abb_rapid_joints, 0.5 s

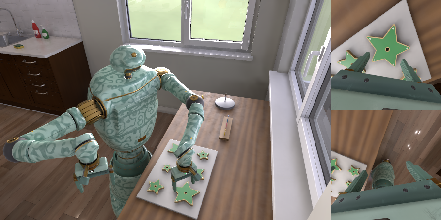R joints 144 89 -119 128 143 -125 114, 364 -396 222, 0 -1 -100, -50 -86 1, 110. L joints 98 -7 -105 60 120 -90 71, 536 -73 60, 0 0 -100, -39 -92 0, 87. Torso joints 246. Base. Camera 955 -594 943, -58 58 -56, 72 69 -4
T_ROB_R: MoveAbsJ [144.0,88.6,-118.6,127.7,142.8,-125.1,113.7], vmax, fine, tool0;
T_ROB_R: g_MoveTo 110.0;
T_ROB_L: MoveAbsJ [98.1,-7.3,-104.5,59.8,120.3,-90.2,71.0], vmax, fine, tool0;
T_ROB_L: g_MoveTo 86.5;
Set_torso [245.6];
Set_base [0.0,0.0,0.0];

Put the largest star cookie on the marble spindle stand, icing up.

T_ROB_L: MoveAbsJ [95.4,-8.4,-105.1,57.2,117.8,-88.2,69.4], vmax, fine, tool0;
